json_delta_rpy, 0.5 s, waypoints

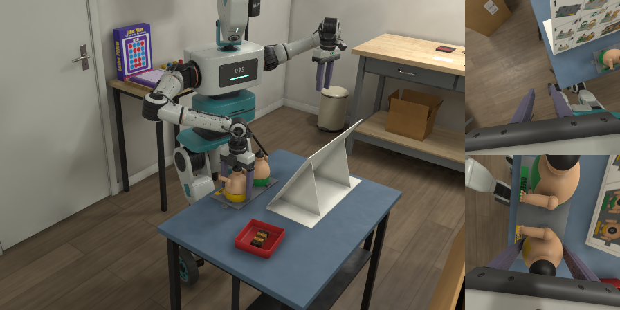R 460 -243 41, 0 0 -100, 96 27 0, 101. L 360 290 314, 0 0 -100, 6 -100 0, 42. Base. Camera 1621 -1161 979, -70 54 -47, 60 80 2

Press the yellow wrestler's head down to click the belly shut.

{"right": {"position": {"x": -0.2, "y": -0.9, "z": -25.4}, "rotation": {"roll": -0.1, "pitch": 0.0, "yaw": -0.1}}, "left": {"position": {"x": -0.8, "y": 0.0, "z": -0.2}, "rotation": {"roll": 0.4, "pitch": 0.1, "yaw": -0.2}}, "base": {"forward": 0.4, "left": 0.0, "turn_left": 0.0}}
